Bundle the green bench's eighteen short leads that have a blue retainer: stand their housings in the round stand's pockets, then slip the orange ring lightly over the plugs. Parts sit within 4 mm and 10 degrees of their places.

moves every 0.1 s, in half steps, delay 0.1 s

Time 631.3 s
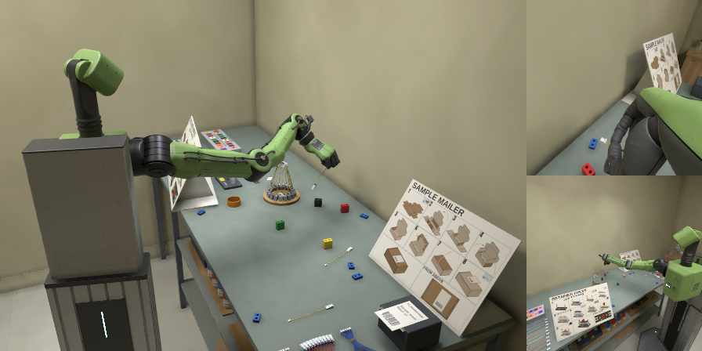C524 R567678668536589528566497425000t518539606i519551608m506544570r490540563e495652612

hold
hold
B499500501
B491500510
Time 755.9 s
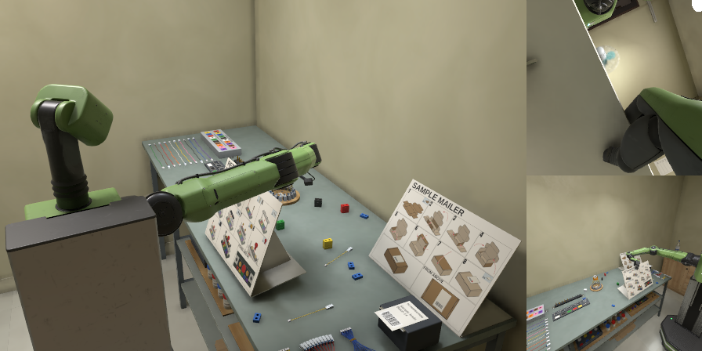C524 R489663592436573522427451452000t515538624i522551626m505551625r488551620e512622532

R497500497
hold
R500500500
R507502502500504500500
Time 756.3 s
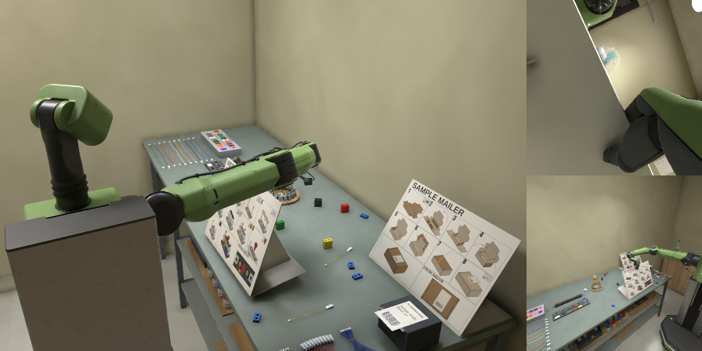C524 R489663592436573522427451452000t515538624i522551626m505551625r488551620e512622532

R514504504503508501500
R521506506503510501500
R525508506504512501500
R530512509504516501500
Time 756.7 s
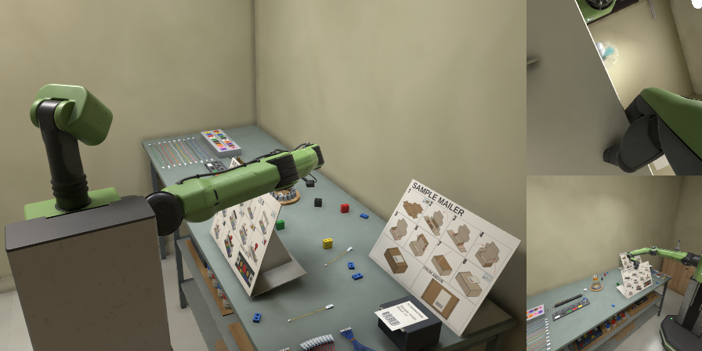C524 R492664593437573526425451455000t515538624i522551626m505551625r488551620e513623532

R533514510504520501500
R528512510504518501500
R521510508503514501500r501495497
R515508506503510501500
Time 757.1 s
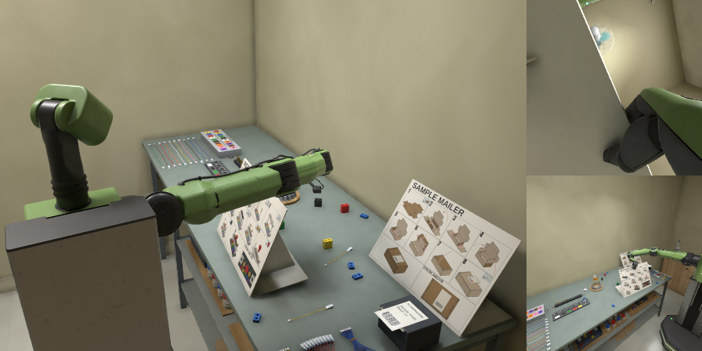C524 R498667595440571536421452463000t515538624i522551626m505551625r488551620e514627530

R510506505502508499500
R505504503
Rm500495497r501497498
hold
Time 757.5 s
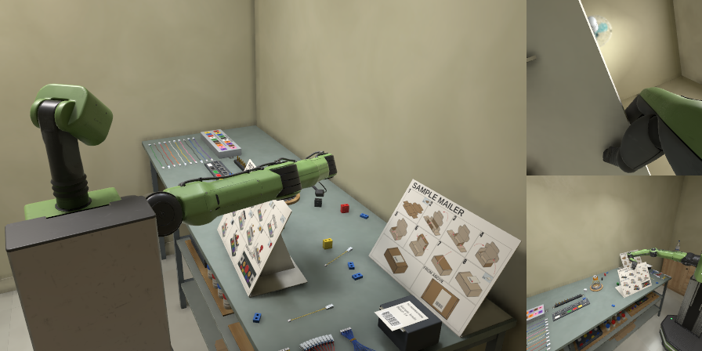C524 R501668597442571540419452466000t515538624i522551626m505551625r488550620e514629529

hold
Rt500510497i498493498m500497499r500498499
Rt500501500i500499500m500499500r499500500
Rt500499500i500501500m500502500r500501500
Rt500498500i501506501m500503500r500503500
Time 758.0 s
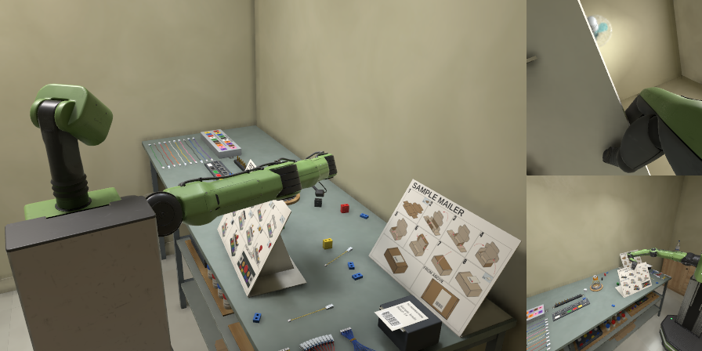C524 R501668597442571540419452466000t515538624i522551626m505551625r488550619e514629529

Rt500498499i501507501m500505500r500505500
Rt500495499i501512499m500509500r500508501
Rt500485499i500519499m500513500r500515502
Rt500476498i499522498m500516500r500517502
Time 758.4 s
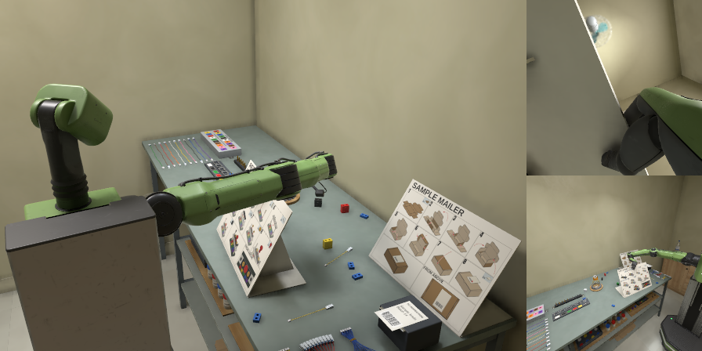C524 R501668597442571540419452467008t515533625i523555627m505556625r488555620e514629529

Rt499477498i499518500m500515501
Rt499488499m500512500r500512500
Rt499502501
hold
